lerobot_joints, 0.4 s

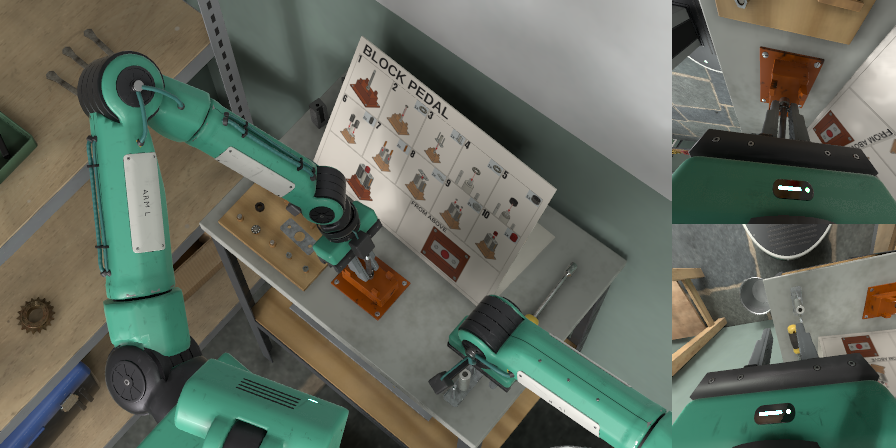R joints 112 34 -101 128 -74 80 -90, 408 -91 183, -1 0 -100, 0 100 0, 35. L joints -49 139 26 126 119 -28 138, 454 190 66, 0 -38 -93, 100 0 0, 15. Torso joints 604. Base. Camera -24 -319 1857, 26 31 -91, 65 -75 -7
{"right_j1.pos": 112.5, "right_j2.pos": 33.8, "right_j3.pos": -101.5, "right_j4.pos": 127.6, "right_j5.pos": -74.1, "right_j6.pos": 80.0, "right_j7.pos": -89.6, "right_grip.pos": 32, "left_j1.pos": -49.2, "left_j2.pos": 139.3, "left_j3.pos": 26.3, "left_j4.pos": 126.1, "left_j5.pos": 118.7, "left_j6.pos": -27.6, "left_j7.pos": 138.2, "left_grip.pos": 13, "t1.pos": 604.3, "forward.pos": 0.0, "left.pos": 0.0, "turn_left.pos": 0.0}

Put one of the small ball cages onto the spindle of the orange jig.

{"right_j1.pos": 112.4, "right_j2.pos": 33.8, "right_j3.pos": -101.5, "right_j4.pos": 127.5, "right_j5.pos": -74.2, "right_j6.pos": 80.0, "right_j7.pos": -89.6, "right_grip.pos": 32, "left_j1.pos": -51.4, "left_j2.pos": 138.1, "left_j3.pos": 27.6, "left_j4.pos": 125.8, "left_j5.pos": 115.2, "left_j6.pos": -28.1, "left_j7.pos": 140.9, "left_grip.pos": 0, "t1.pos": 605.1, "forward.pos": 0.2, "left.pos": 0.0, "turn_left.pos": 0.0}
